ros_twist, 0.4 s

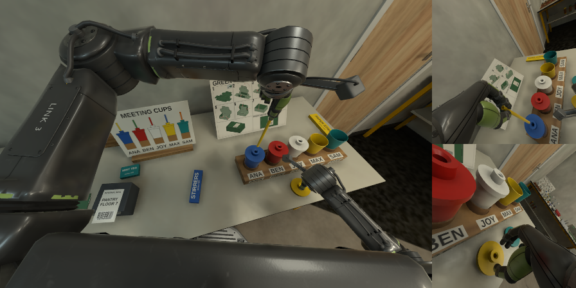R 333 -358 53, -9 -8 -99, 66 -75 0, 42, tips 15 18 124, 24 75 125, 6 75 125, -10 40 66, -22 39 60. L 418 -146 346, 6 -3 -100, -91 41 -7, 0, tips 16 -38 124, 24 -53 126, 6 -53 125, -10 -42 59, -22 -41 53. Base. Head 3 54. Camera 96 1 631, 59 3 -81, 5 -100 0

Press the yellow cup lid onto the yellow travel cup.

right_twist: {linear: {x: 0.002, y: 0.004, z: -0.045}, angular: {x: 0.00, y: 0.00, z: 0.00}}
right_gripper: {position: 0.042}
right_thumb: {thumb_x: 0.000, thumb_y: 0.000, thumb_z: 0.000}
right_index: {index_x: 0.000, index_y: 0.000, index_z: 0.000}
right_middle: {middle_x: 0.000, middle_y: 0.000, middle_z: 0.000}
right_ring: {ring_x: 0.000, ring_y: 0.000, ring_z: 0.000}
right_little: {little_x: 0.000, little_y: 0.000, little_z: 0.000}
left_twist: {linear: {x: -0.009, y: 0.000, z: -0.025}, angular: {x: 0.00, y: 0.00, z: 0.00}}
left_gripper: {position: 0.000}
left_thumb: {thumb_x: 0.000, thumb_y: 0.000, thumb_z: 0.000}
left_index: {index_x: 0.000, index_y: 0.000, index_z: 0.000}
left_middle: {middle_x: 0.000, middle_y: 0.000, middle_z: 0.000}
left_ring: {ring_x: 0.000, ring_y: 0.000, ring_z: 0.000}
left_little: {little_x: 0.000, little_y: 0.000, little_z: 0.000}
cmd_vel: {linear: {x: 0.000, y: 0.000}, angular: {z: 0.000}}
head: {pan: 0.00, tilt: 0.00}
